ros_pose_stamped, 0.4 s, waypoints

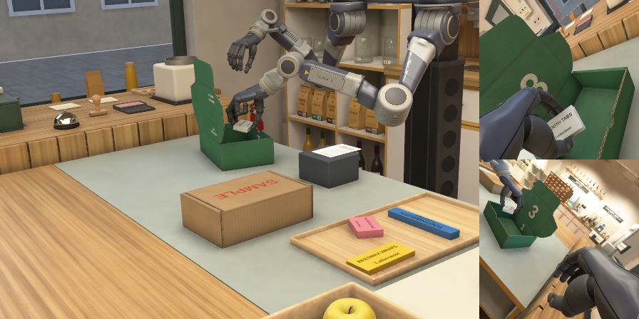R 372 -452 1014, 31 14 -94, 85 40 34, 26, tips 15 27 124, 21 67 125, 4 67 126, -12 68 121, -27 70 109. L 581 -46 914, 14 -16 -98, -66 72 -21, 40, tips 16 -19 124, 24 -74 125, 6 -74 125, -10 -43 56, -22 -42 51. Base. Camera 1386 1565 1338, -42 -86 -28, -89 45 -5
right_pose: {position: {x: 0.3724, y: -0.4516, z: 1.0138}, orientation: {x: 0.528, y: 0.832, z: 0.146, w: 0.094}}
right_gripper: {position: 0.0258}
right_thumb: {thumb_x: 0.0148, thumb_y: 0.0265, thumb_z: 0.1244}
right_index: {index_x: 0.0214, index_y: 0.0672, index_z: 0.1248}
right_middle: {middle_x: 0.0042, middle_y: 0.0674, middle_z: 0.1256}
right_ring: {ring_x: -0.0124, ring_y: 0.0677, ring_z: 0.1214}
right_little: {little_x: -0.0269, little_y: 0.0700, little_z: 0.1088}
left_pose: {position: {x: 0.5811, y: -0.0463, z: 0.9141}, orientation: {x: -0.361, y: 0.927, z: -0.098, w: 0.037}}
left_gripper: {position: 0.0403}
left_thumb: {thumb_x: 0.0161, thumb_y: -0.0191, thumb_z: 0.1242}
left_index: {index_x: 0.0237, index_y: -0.0745, index_z: 0.1252}
left_middle: {middle_x: 0.0064, middle_y: -0.0743, middle_z: 0.1251}
left_ring: {ring_x: -0.0099, ring_y: -0.0432, ring_z: 0.0559}
left_little: {little_x: -0.0220, little_y: -0.0417, little_z: 0.0507}
base: {forward: 0.0000, left: 0.0000, turn_left: 0.000}

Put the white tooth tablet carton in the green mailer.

right_pose: {position: {x: 0.3725, y: -0.4519, z: 1.0137}, orientation: {x: 0.528, y: 0.832, z: 0.146, w: 0.094}}
right_thumb: {thumb_x: 0.0151, thumb_y: 0.0268, thumb_z: 0.1235}
right_index: {index_x: 0.0214, index_y: 0.0679, index_z: 0.1248}
right_ring: {ring_x: -0.0124, ring_y: 0.0678, ring_z: 0.1214}
right_little: {little_x: -0.0270, little_y: 0.0706, little_z: 0.1093}
left_pose: {position: {x: 0.5854, y: -0.0474, z: 0.8741}, orientation: {x: -0.387, y: 0.921, z: -0.038, w: 0.013}}
left_gripper: {position: 0.0254}
left_thumb: {thumb_x: 0.0161, thumb_y: -0.0301, thumb_z: 0.1222}
left_index: {index_x: 0.0235, index_y: -0.0686, index_z: 0.1243}
left_middle: {middle_x: 0.0061, middle_y: -0.0694, middle_z: 0.1241}
left_ring: {ring_x: -0.0101, ring_y: -0.0426, ring_z: 0.0557}
left_little: {little_x: -0.0216, little_y: -0.0418, little_z: 0.0510}
base: {forward: 0.0001, left: 0.0001, turn_left: 0.000}
